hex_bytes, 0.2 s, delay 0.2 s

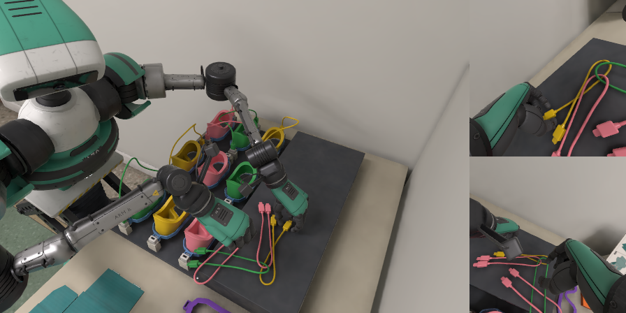R 11 622 423, 14 96 24, 86 0 -51, 17, tips 15 25 124, 15 69 125, 7 43 74, -10 40 66, -22 39 59. L 144 723 515, 0 100 1, -82 0 58, 12, tips 16 -28 125, 15 -66 125, 6 -44 74, -10 -40 66, -21 -39 60. Base. Camera 740, 0 67 74, 100 0 0

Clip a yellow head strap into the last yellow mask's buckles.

800800800800800800D3D8008008008008008008008008008008008008008008007FE7FC8087FE7FF80CDEC800800800800800800800800800800800800800800800800800800
